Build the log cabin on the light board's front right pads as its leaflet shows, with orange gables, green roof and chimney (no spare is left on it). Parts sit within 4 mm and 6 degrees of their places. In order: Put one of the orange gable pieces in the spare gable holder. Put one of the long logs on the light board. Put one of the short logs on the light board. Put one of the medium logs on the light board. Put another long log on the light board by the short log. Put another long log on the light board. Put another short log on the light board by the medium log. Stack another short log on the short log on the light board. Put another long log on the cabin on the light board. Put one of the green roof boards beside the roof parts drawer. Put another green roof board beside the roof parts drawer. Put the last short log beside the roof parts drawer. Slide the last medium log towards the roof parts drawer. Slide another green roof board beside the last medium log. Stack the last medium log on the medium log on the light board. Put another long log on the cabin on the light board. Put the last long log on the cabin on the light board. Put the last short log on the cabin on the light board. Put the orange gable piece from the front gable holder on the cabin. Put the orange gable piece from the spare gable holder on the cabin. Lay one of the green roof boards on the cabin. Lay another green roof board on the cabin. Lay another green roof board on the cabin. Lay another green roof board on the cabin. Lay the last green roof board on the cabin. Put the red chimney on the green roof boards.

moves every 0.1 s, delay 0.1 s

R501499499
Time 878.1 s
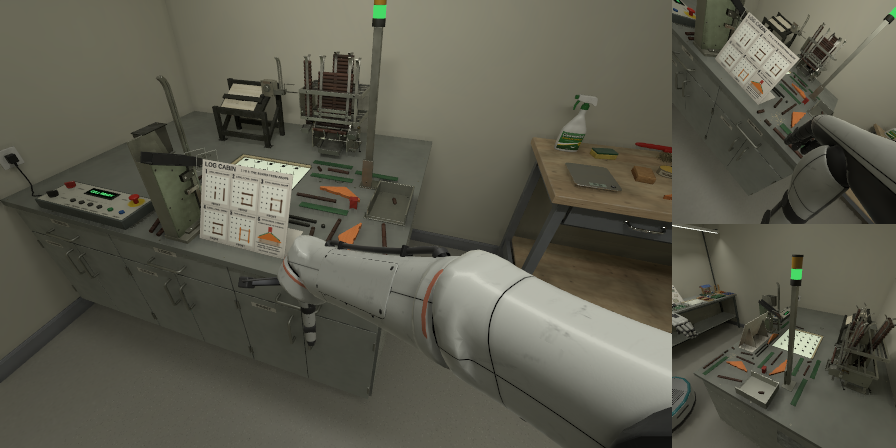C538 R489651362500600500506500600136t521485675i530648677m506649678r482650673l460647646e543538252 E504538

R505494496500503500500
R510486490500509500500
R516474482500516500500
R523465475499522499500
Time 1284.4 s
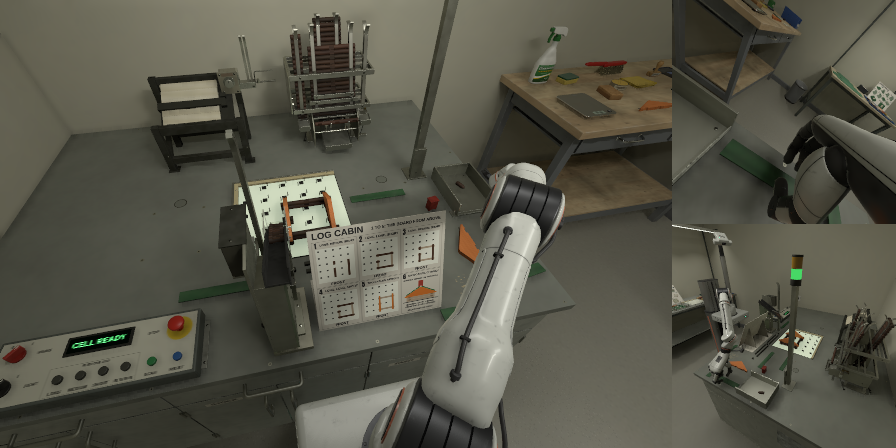C547 R651706426499600501598501521014t525542654i525592656m509562605r486557594l470555585e574592335 E488547

hold
hold
R498499499
hold
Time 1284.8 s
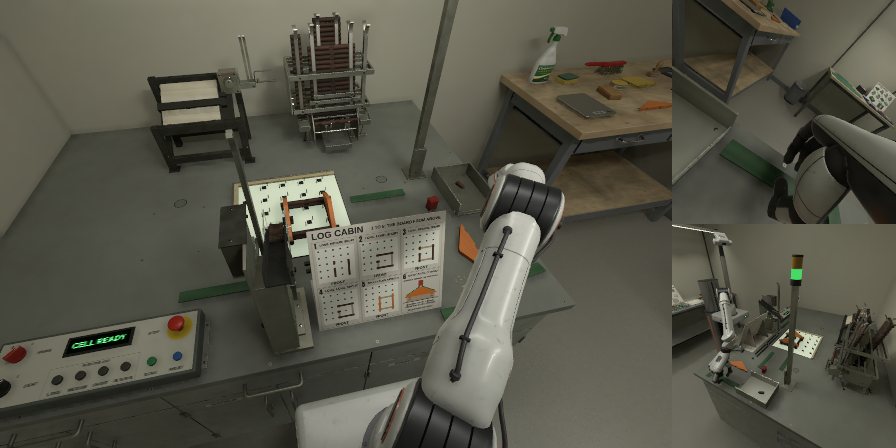C547 R651706426500600501598500520014t525542654i525592656m509562605r486557594l470555585e574592336 E488547

R498498500
hold
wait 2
Rt499494500i499506500
Rt499492500i499508500
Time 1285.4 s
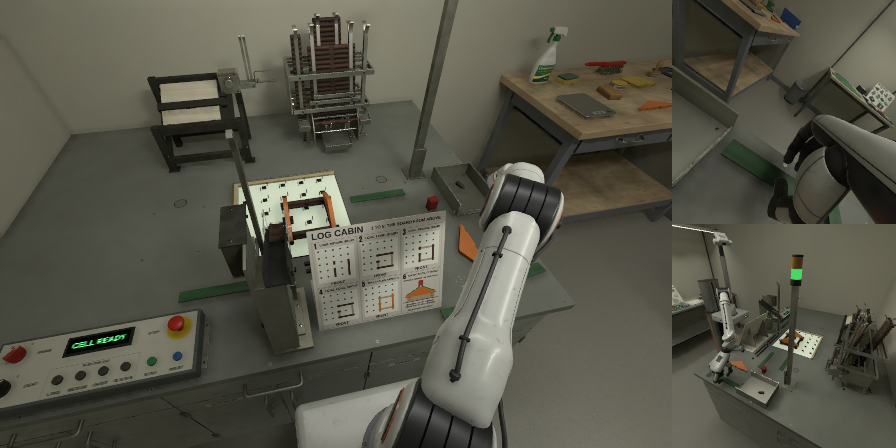C547 R651706427500600501598500520014t525541654i525592656m509562605r486557594l470555585e574592336 E488547

hold
hold
hold
hold
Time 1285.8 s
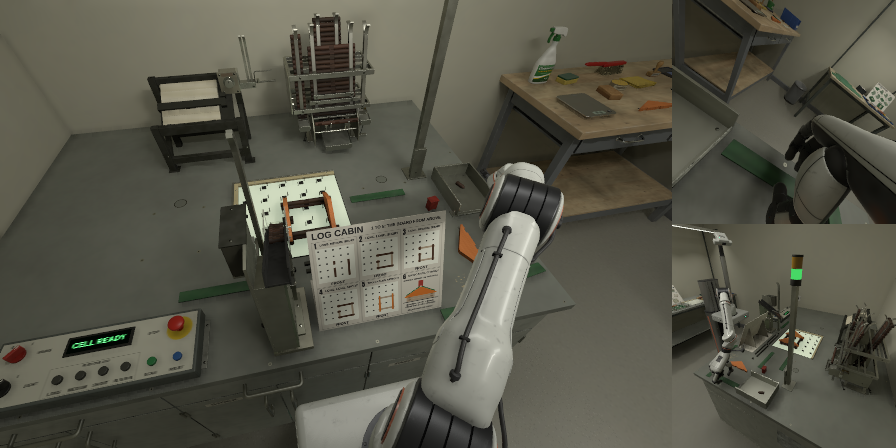C547 R651706427500600501598500520026t524534654i524600656m509562606r486557594l470555585e574592336 E488547

R499502498500499500500
R499509497
R500513497500499500500
R500514499
R499510499
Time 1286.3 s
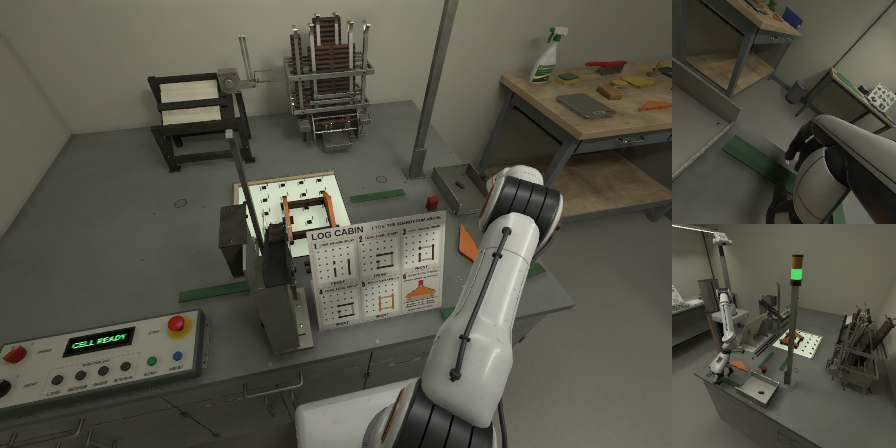C547 R651710426500600500598500522026t524534654i524600656m509562606r486557594l470555585e575594336 E488547

R499507499
R500502499
hold
R499499499
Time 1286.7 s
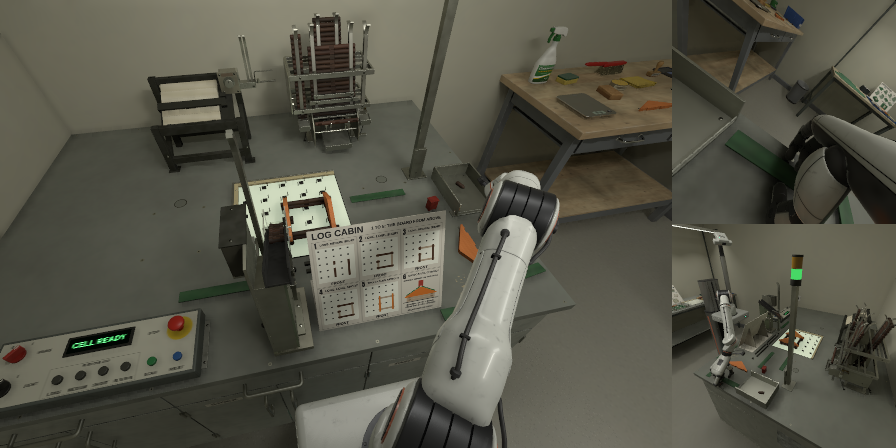C547 R651713426500600500598500522026t524534654i524600656m509562606r486557594l470555585e575596337 E488547

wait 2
Rt500508500i500496500
hold
Ri500496500
Rt501502500i501496500
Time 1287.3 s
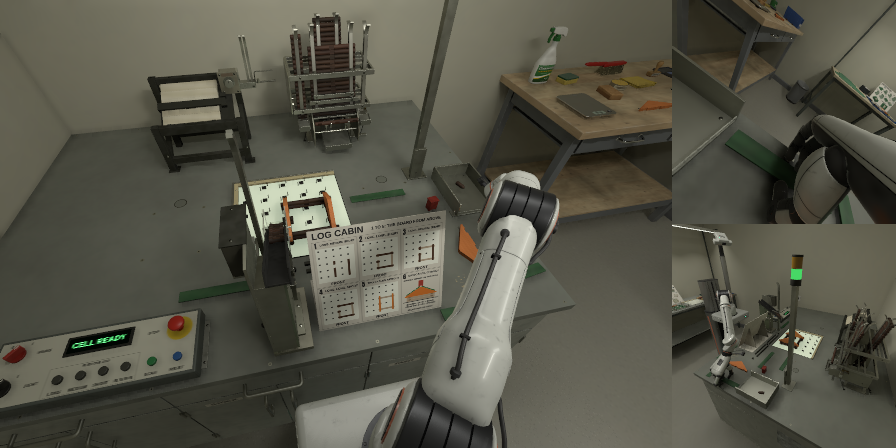C547 R651713426500600501598500522019t524539654i524597656m509562606r486557594l470555585e575596337 E488547

Ri501496500
Ri500499500
Rt500498500i500499500m500500499
Rt500501499i500498499m500500496r500500497l501501497
